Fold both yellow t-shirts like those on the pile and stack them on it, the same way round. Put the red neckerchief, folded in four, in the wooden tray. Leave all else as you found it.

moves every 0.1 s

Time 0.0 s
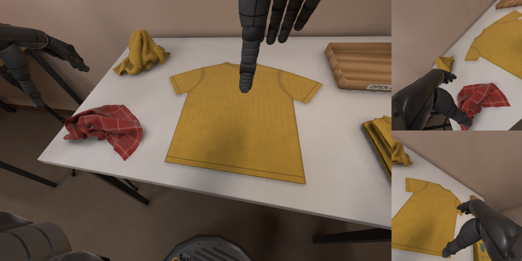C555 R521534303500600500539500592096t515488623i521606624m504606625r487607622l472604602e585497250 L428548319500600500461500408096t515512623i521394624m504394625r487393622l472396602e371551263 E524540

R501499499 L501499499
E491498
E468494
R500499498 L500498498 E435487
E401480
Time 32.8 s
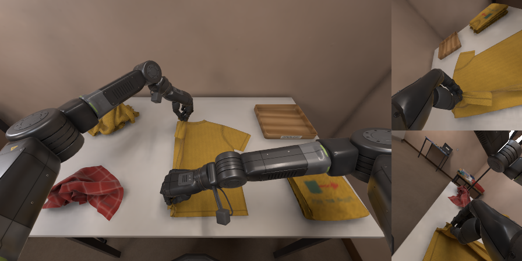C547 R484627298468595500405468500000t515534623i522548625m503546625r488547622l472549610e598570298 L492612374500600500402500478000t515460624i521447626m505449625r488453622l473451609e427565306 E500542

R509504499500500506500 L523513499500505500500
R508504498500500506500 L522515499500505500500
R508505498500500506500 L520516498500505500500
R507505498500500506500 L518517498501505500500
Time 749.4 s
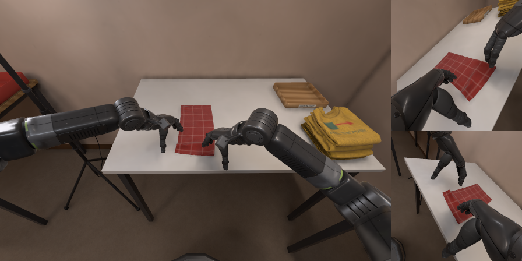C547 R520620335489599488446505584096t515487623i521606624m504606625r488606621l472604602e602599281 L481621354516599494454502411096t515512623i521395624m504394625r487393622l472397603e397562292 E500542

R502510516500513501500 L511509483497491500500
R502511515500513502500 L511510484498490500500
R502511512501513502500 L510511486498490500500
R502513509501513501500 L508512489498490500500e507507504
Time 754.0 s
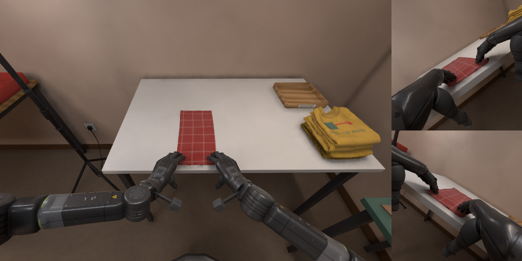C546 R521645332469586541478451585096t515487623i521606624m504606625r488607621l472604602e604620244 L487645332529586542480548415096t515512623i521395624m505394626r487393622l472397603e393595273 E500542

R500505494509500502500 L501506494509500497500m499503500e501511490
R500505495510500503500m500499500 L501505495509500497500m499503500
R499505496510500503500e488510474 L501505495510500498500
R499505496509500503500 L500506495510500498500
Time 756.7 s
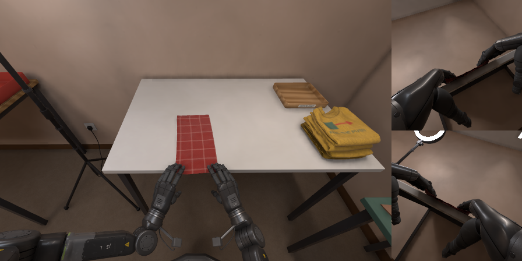C546 R520652327460546579488412545096t515487623i521606624m504607625r488607621l472604602e550631206 L489651327539546580489588454096t515512623i521395624m505393625r487393622l472397603e401612262 E500542

R501500501 Lm499502501
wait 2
Rm500499500
R500500500
R500500499e504500498 L501500499m500503501
R501500497m500499500e506499497
R501500497e507499497 L501501498
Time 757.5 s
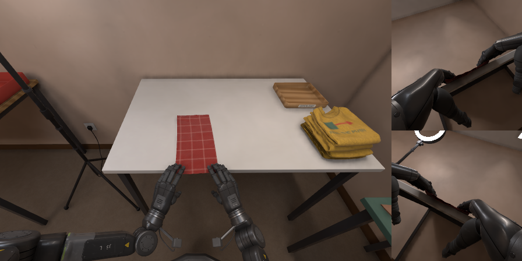C546 R520652326460546579488412545096t515487623i521606624m504607625r488607621l472604602e552631205 L489652326539546580489588454096t515512623i521395624m504393625r487393622l472397603e402612261 E500542

R500500497e506499497 L501501498m500504500
R500501497m499498500e506500497 L501501497
R501500497e506500497
R501500497e505500497 L500500498
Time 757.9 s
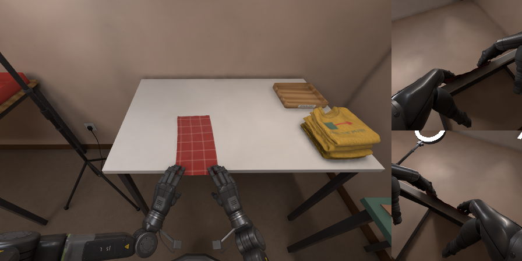C546 R520652325460546579488412545096t515487623i521606624m504607625r488607621l472604602e554631204 L489652325539546580489588454096t515512623i521394624m504393625r487393622l472397603e402612261 E500542

R500500498e504499498 L500500498
Re502500499 Lm500505501
Rm501498500
R501500500
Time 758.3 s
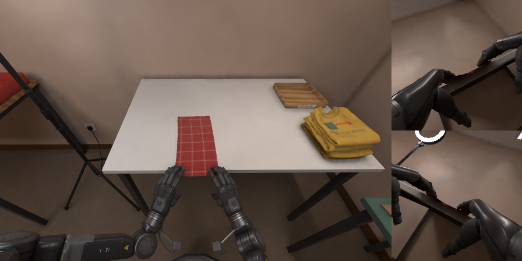C546 R520652324460546579488412545096t515487623i521606624m503607625r488607621l472604602e555631204 L489652325539546580489588454096t515512623i521394624m504393625r487393622l472397603e401612261 E500542

R501500500m501497501
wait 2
Lm500505501
R500499502t500504501i500491501m500494500r500494500l500497502 L501499501t500496501i500510501m500503500r500505500l500504502
R500496503t500510501i500485501m500489500r500489500l500493504 L501496502t500490501i500515501m500501500r500511500l500508504
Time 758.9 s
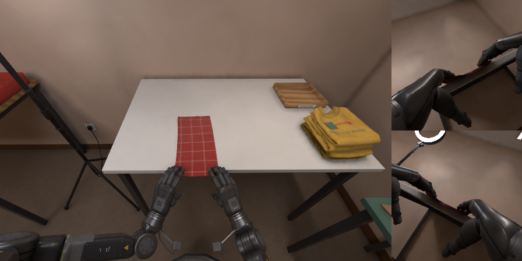C546 R520651324460546579488412545096t515488623i521604624m504606625r488606621l472604602e555631204 L489651325539546580489588454096t515512623i521396624m504393625r487394622l472398604e401612261 E500542

R500493504t500512501i500485501m500488500r500487500l500491505e508501502 L501493503t500488501i500516501r500512500l500510505
R500495503t500514500i500486500m500487500r500487500l500491504e510501502 L501495503t500487500i500516501r500512500l500511503
R500497503t500513500i500486500m500487500r500486501l500490504e508501502 L501496503t500488500i499515501r500513500l500512502
R501498503t499513500i500487500m500487500r500486501l500491502e504500502 L500497503t500487500i499514500r500513500l500511501
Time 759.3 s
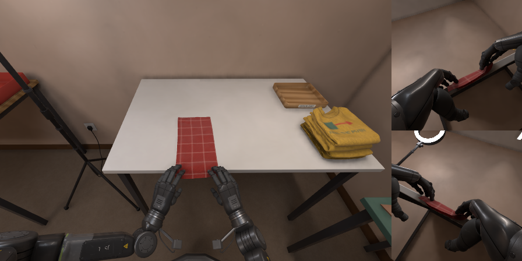C546 R520649325460546579488411545074t516503624i521588625m504595625r488594621l472594607e558631204 L489649325539546580489588455080t515498624i521411625m504394625r487404621l473411609e401611261 E500542

R501499503t500514500i500487500m500488500r500492501l500489501e503500501 L500498503t500486500i500512500r500513500l500501500
R500500503t500512500i500488500m500488500r500501500l500488500e502500501 L500499503t500487500i500498500r500501500l500497500
R500500503t500510500i500495500m500501500l500488500 L500499503t500490500r500499500
R500499503t500503500i500496500l500495500 L500498503t500501500i500503500m500503501r500501500l500498500
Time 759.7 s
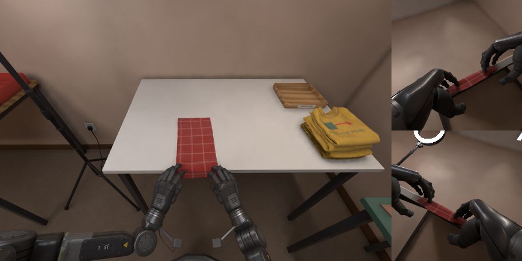C546 R520648326460545579488411545046t515519624i521572625m504588625r488590622l472578609e559631205 L489648326539546580489588454059t515481624i521419626m504394625r488409621l473413609e400611262 E500542

R500499503t500505499i500497500m500496500r500499500 L501497504t501491498i500513499m500506501r500503500l500501500
R500498504t502518496i500489498m500491500r500497500l500499500 L501496504t502476494i499521497m500511501r500505500
R500497504t503532489i499482495m500486498r500495500l500498500 L501496503t504462487i499524494m500515500r500506500l500503501
R500497504t504535485i499480493m500484497r500494500l500497500 L501496503t499507502i500498501m500499500r500501500l500501500
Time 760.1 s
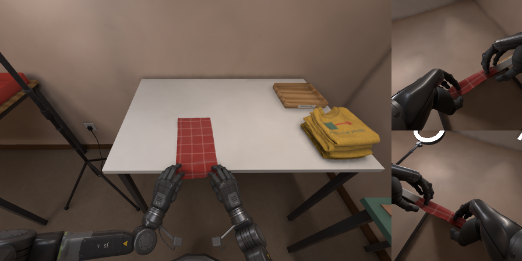C546 R520647327460546579488412545030t516530622i521565624m505585625r488589622l473576609e559631205 L489647327539546580489588454033t517466621i521435624m504402626r488413621l473414609e400611262 E500542

R500497503t502522490i499485495m500485497r500495500 L501497503t498517505m500500499r500505500l500506500
R500498502t501508498i500491498m500488498r500495500 L501497502m500503499r500510500l500510500
R500499502t498474509i501514504m499491501r500487500 L501496502m500511499r500512500l500510500
R500499502m499491501 L501496502i500498500m500512500r500511500l500504500
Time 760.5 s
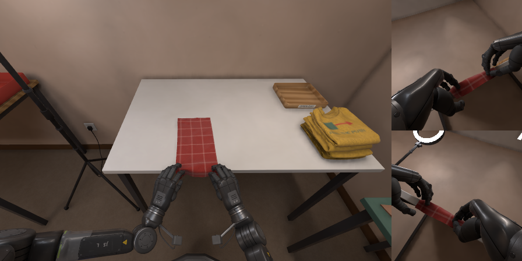C546 R519645327460546579488411545003t517548617i520557623m505576624r488582622l473573609e560632206 L489646327539546580489588454041t515475624i521431625m504407625r488420621l473422610e400610262 E500542

R500499502m499491501 L501497503t500502500m500512500r500505500l500503500
R500499503 L501498503m500512500r500505500
R500499504m500492499r500497500 L501498504m500512500r500504500
R501499504m501493499 L501497504t501490498i500504500m500501500r500504500l500501500
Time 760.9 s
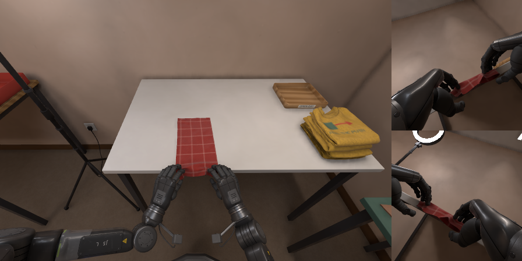C546 R519644328460546579488411545032t515524624i521570626m503571626r488571622l473573609e560632207 L490644328539546580489588454035t515477624i521432625m504423625r488427622l473427610e400610262 E500542

R501499503m501493499r500499500 L501497503t502474492i500512497m500503498r500504500l500502500
R500498503 L500497502t500501501i500497501m500502500r500501500l499500500
R500498503i500501500r500501500 L501497502t499509502m500505500
R500498503 L501498502l500499500
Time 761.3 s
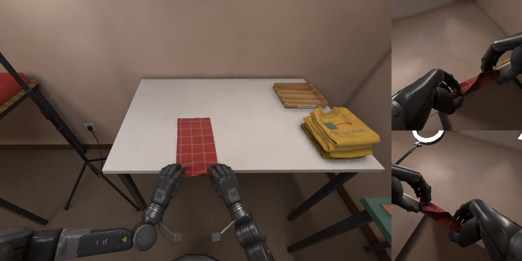C546 R519643329460546579488412545031t515524624i521570626m504567626r488570622l473573609e561632207 L490643328539546580489588454026t515470623i521433625m504426625r488429622l472427610e399610262 E500542

Rm500498499 L501498502m500504500
Rm500500499
Ri500499500m500501499
Rm500501499 Li500499500
Rm500502500
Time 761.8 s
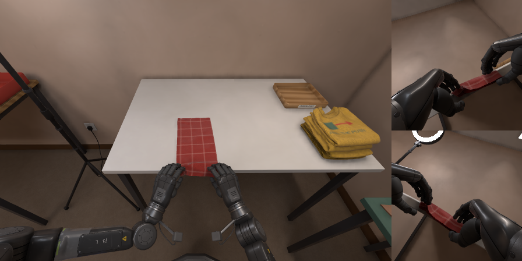C546 R519643329460546579488412546030t515523624i521570626m504567624r488571622l473573609e561632207 L490643329539546580489588454032t515476624i521430626m504429625r488429622l473427610e399609262 E500542

Rm500503500
Rm500503501
hold
hold
Rt500497500i500504500m500503500r500503500l499503500 Lt500504500i500497500m500497500r500497500l500497500
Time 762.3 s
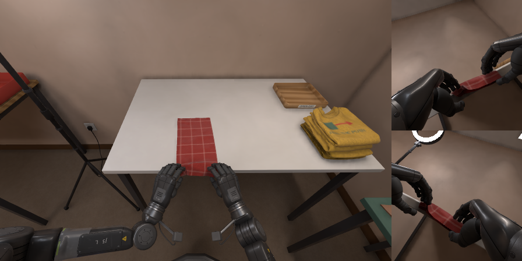C546 R519643329460546579488412545032t515523624i521570626m504570625r488571622l473573609e561632207 L490643329539546580489588454032t515477624i521430626m504429625r488429622l473427610e399609262 E500542

Rt500491500i500509500m500509500r500509500l500508500 Lt500509500i500491500m500491500r500491500l500491500
R500499501t500486500i500514500m500514500r500513500l500514500 Lt500514500i500486500m500486500r500487500l500487500
Rt500488500i500512500m500512500r500512500l500509500 L501499501t500512500i500488500r500488500l500491500
Rl500504500 Ll500496500
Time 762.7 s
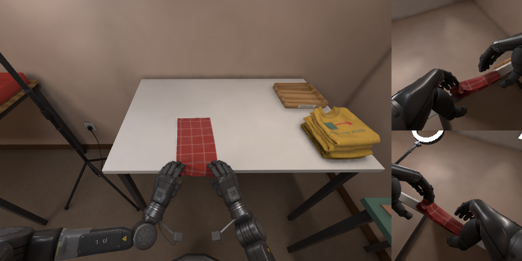C546 R519643329460546579488412545059t515510624i521584626m504584625r488585622l473586609e561632207 L490643329539546580489588454059t515490624i521416626m504416625r487416622l473414610e399609262 E500542

Rl500502500 Ll500498500
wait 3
R501500501
L500499501
hold
hold
R500499501 L500499501
hold
L501499502
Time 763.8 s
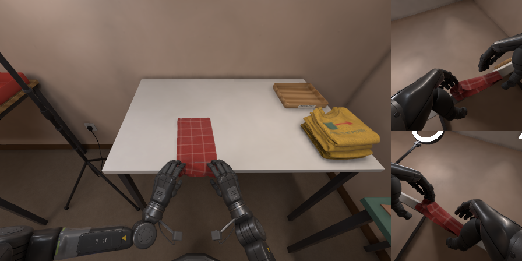C546 R519643329460546579488412545062t515509624i521585626m504585625r488586622l473588609e561632208 L490642329539546580489588454062t515492624i521415626m504415625r487414622l473412610e399609263 E500542

R501500501
L501499501
hold
R500499501 L500499501
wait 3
R501501500 L500501498
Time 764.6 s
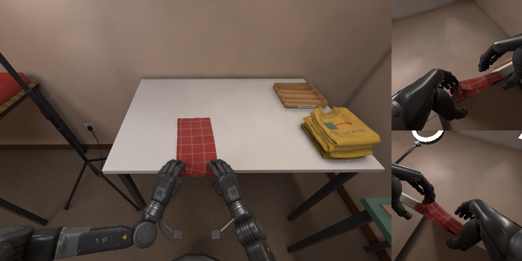C546 R519642330460546579488412545062t515509624i521585626m504585625r488586622l473588609e562632208 L490642329539546580489588454062t515492624i521415626m504415625r487414622l473412610e399609263 E500542

R501502500 L500502496
R501503500 L500503495e500500501
R500503501 L499503496
R500504501 L499504498
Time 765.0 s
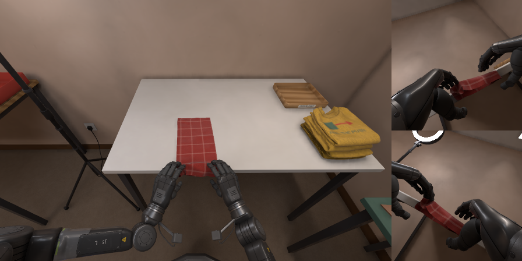C546 R519643330460546579488412545062t515509624i521585626m504585625r488586622l473588609e561632208 L490643328539546580489588454062t515492624i521415626m504415625r487414622l473412610e399609263 E500542

R501503501 L500504499
R501504500 L501504500
R501504500 L501504500
R500504500 L501504500
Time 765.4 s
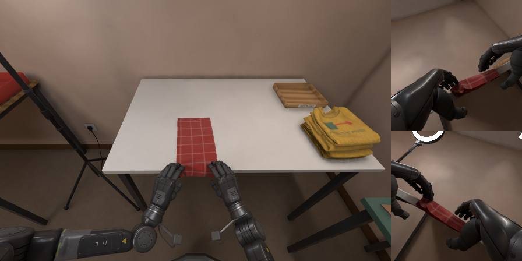C546 R519645330460546579488412545062t515509624i521585626m504585625r488586622l473588609e560632208 L489645327539546580489588454062t515492624i521415626m504415625r487414622l473412610e399610262 E500542

R500504500 L501504501
R500504500 L500505502
R501504500 L500505503
R501503501
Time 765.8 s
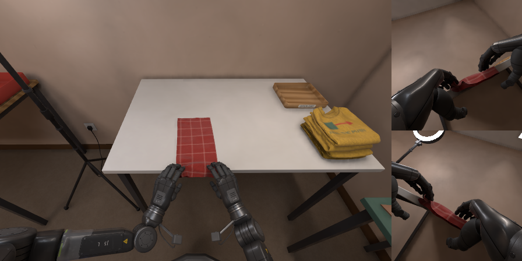C546 R519647329460546579488412545062t515509624i521585626m504585625r488586622l473588609e559632208 L489647328539546580489588454063t515492624i521415626m504414625r487414622l473412610e400610262 E500542

L501501501
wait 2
Rm500499500
Li500495500
Li499496501
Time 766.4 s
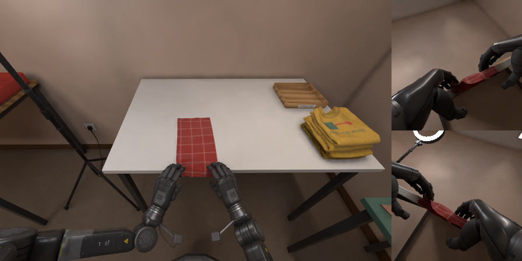C546 R519647330460546579488412545063t515509624i521585626m504586625r488586622l473588609e559632208 L489647328539546580489588454063t515492624i521414626m504414625r487414622l473412610e400610263 E500542

Rm500498500 Li500483497
Li501483497
Li501484496
Li501492498
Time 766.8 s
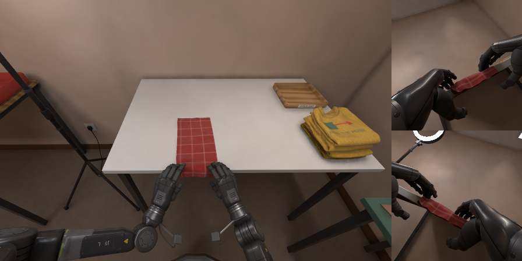C546 R519647330460546579488412545063t515509624i521585626m504586625r488586622l473588609e559632208 L489647328539546580489588454072t515492624i521397623m504414625r487414622l473412610e400610263 E500542

Rm499498500 Li500494499
Li500496499
Li500495498
Li501494497
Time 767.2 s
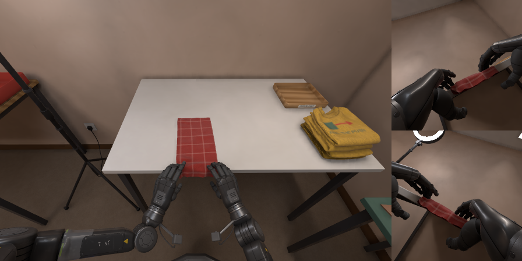C546 R519647330460546579488412545063t515509624i521585626m503586625r488586622l473588609e559632208 L489647328539546580489588454076t514492624i522389621m504414625r487414622l473412610e400610263 E500542

Li500495498
hold
Rm500497500 Li500499500
Rm501497500
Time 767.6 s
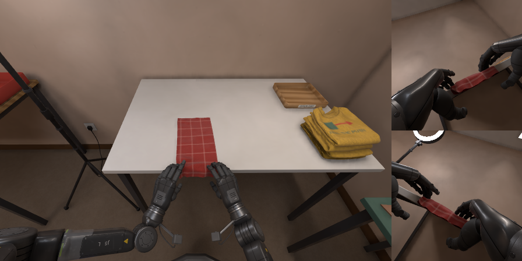C546 R519647330460546579488412545062t515509624i521585626m503586625r488586622l473588609e559632208 L489647328539546580489588454079t514492624i522383619m504414625r487414622l473412610e400610263 E500542

hold
R501501502 L500501502
R500501503 L500501503
R500501503 L501501504
R500501504 L501501505
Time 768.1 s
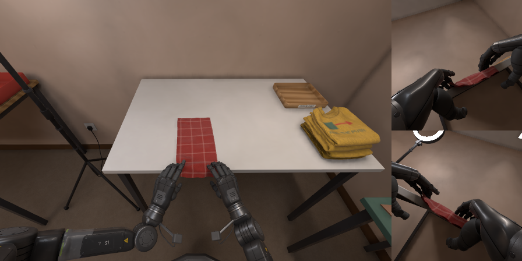C546 R519647330460546579488412545062t515509624i521585626m504586625r488586622l473588609e559632209 L489647328539546580489588455079t514492624i522383619m504413625r487414622l473412610e401610263 E500542

R500501504 L501500505
R500501505 L500500504
R501501505 L500500504
R501501505m499497500 L500500505
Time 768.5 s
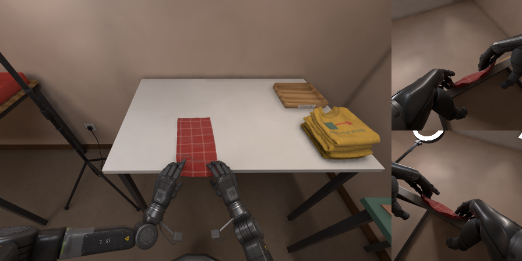C546 R519647331460546579488411545062t515509624i521585626m504586625r488586622l473588609e559633210 L489647330539546580489588454079t515492624i522383619m504413625r487413622l473412610e401610263 E500542

R501501504 L500500506
R500501504 L501500505
hold
hold
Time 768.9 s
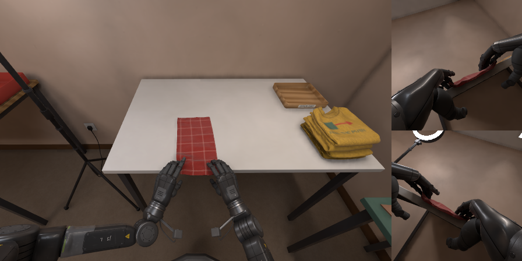C546 R519647333460546579488412545062t515509624i521585626m504586625r488586622l473588609e559633211 L489647331539546580489588454079t515492624i522383619m504413625r487413622l473412610e401610264 E500542

Rm500496500
hold
Li499508504
R500499501 L500499501i499518506
R500497501 L500496501i499521505
R500495501 L500494501i499516503
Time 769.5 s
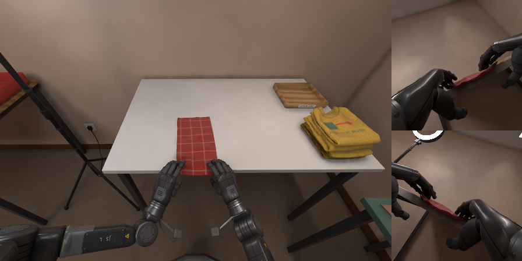C546 R519646333460546579488412545061t515509624i521585626m504583625r488586622l473588609e560633211 L489646331539546580489588454069t515492624i521403625m504414625r487414622l473412610e401610264 E500542

R501494500 L501493501i500513500
R501493500m500501500 L501494501t501497500i500501500m500501500r500501500
R500493500m500503500 L501494500t501488500i500503501m500504500r500502500l500501500
R500494501 L500494500t501500500i500503500m501500500r500501500l500500499
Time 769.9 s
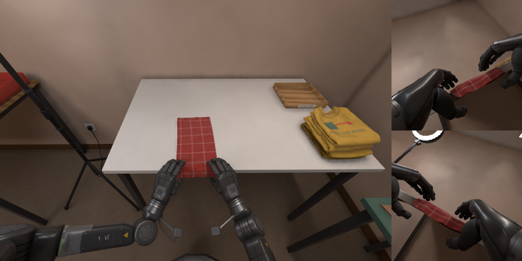C546 R519644332460546579488412546061t515509624i521585626m504583625r488586622l473588609e561633211 L489644331539546580489588454062t515489624i521408626m504416625r487414622l473413610e400609264 E500542

R500494501 L500493500t500503500i500504500m500499500
R501495501 Lr500499500
Li500503500l500499500
hold
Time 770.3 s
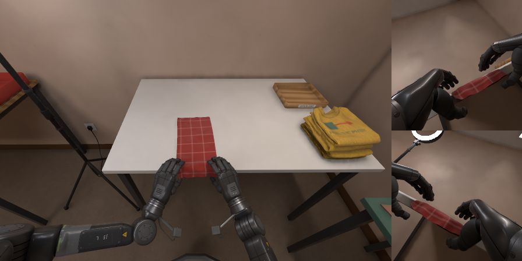C546 R519643333460546579488412546062t515509624i521585626m504585625r488586622l473588609e562633211 L489643331539546580489588454062t515491624i521413626m504415625r487414622l473412609e399609264 E500542

R500500500
L501499500
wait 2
R501500502 L502500503
R501499503 L503499505
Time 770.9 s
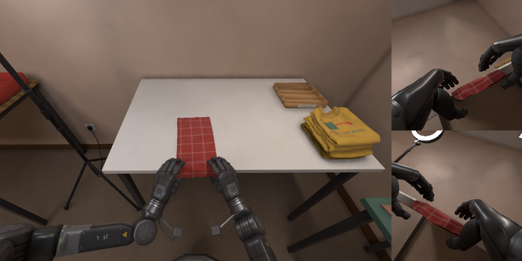C546 R519643333460546579488412545062t515509624i521585626m504585625r488586622l473588609e562633211 L489643331539546580489588454062t515491624i521415626m504415625r487414622l473412609e399609264 E500542

R501498504 L504498506
R500497504 L504498505
R500497503 L503497504
R501497502 L502497502
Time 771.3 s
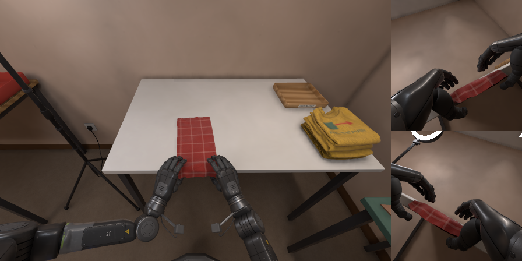C546 R519642334460546579488412546062t515509624i521585626m504585625r488586622l473588609e563633212 L491642333539546580489588454062t515491624i521415626m504415625r487414622l473412609e400609265 E500542

R501496501 L501496501
R500495501 L501495501
R500494501 L500494501
R501494501 L500494501
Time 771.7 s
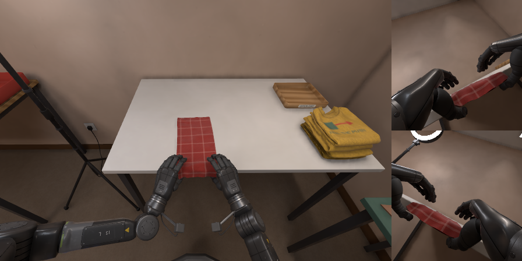C546 R519640334460546579488412545062t515509624i521585626m504585625r488586622l473588609e564633213 L491640334539546580489588454062t515491624i521415626m504415625r487414622l473412609e400609265 E500542

R501494500 L500494500e498496503
R500494500 L501494500
R500494500 L501494500
R501494500 L501495499
